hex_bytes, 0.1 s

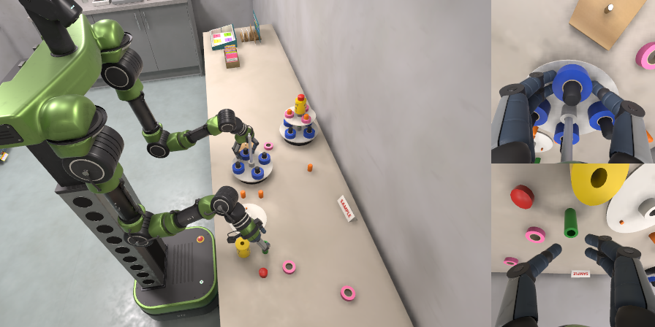R -6 946 510, 39 91 17, -40 -1 92, 35, tips 0 -26 146, 12 26 147, -12 25 147. L -70 981 977, -1 100 -1, 92 1 40, 48, tips 0 33 145, 12 -32 147, -12 -33 147. Base. Camera 1044, -5 73 68, 100 7 0

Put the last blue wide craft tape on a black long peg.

81B7FA830800800800B90800800800800800800800800800800800800800800800BD48008008008007F18028007F27FC800800800
